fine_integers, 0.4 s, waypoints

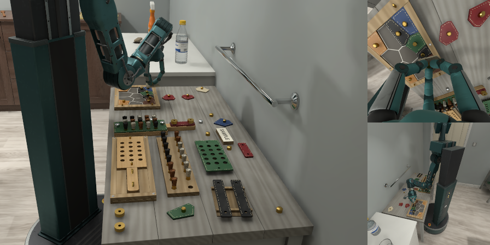R 65 349 88, 0 1 -100, 91 -40 0, 7, tips 0 -11 152, 10 6 152, -11 7 152. Base. Camera 821 -853 576, -40 81 -43, 89 46 5
6503,34884,8776,-26287,-17129,-56,750,0,-1113,15206,1031,595,15197,-1135,655,15235,0,0,0

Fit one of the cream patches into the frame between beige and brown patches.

4249,26472,5658,-27383,-15320,-15,0,0,-531,14917,356,210,14822,-348,163,14821,127,-1,-12
